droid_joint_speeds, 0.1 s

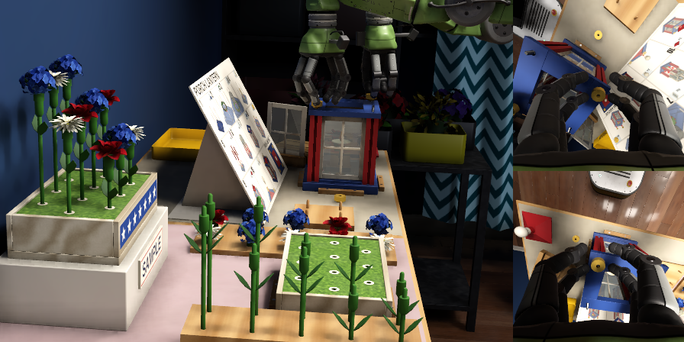R joints -18 -2 68 49 105 165 19, 499 -61 210, -6 -2 -100, -23 97 0, 30, tips 19 -23 147, 18 23 147, -18 23 147, -18 -23 147. L joints -14 34 44 25 128 133 -4, 628 78 210, -4 5 -100, 85 53 -1, 30, tips 18 23 147, 18 -23 147, -18 -23 146, -18 23 147. Torso joints 825. Base. Camera 620 1903 537, 8 -96 -26, -100 -9 3

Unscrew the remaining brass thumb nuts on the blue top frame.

[0.01, 0.12, -0.36, 0.29, 0.20, -0.02, 2.31, 0.76, 0.000, 0.000, 0.000, 0.000, 0.000, 0.000, 0.000, 0.000, 0.000, 0.000, 0.000, 0.000, -0.01, -0.06, 0.22, -0.31, 0.28, -0.56, -1.84, 0.76, 0.000, 0.000, 0.000, 0.000, 0.000, 0.000, 0.000, 0.000, 0.000, 0.000, 0.000, 0.000, 0.026, 0.000, 0.000, 0.00]
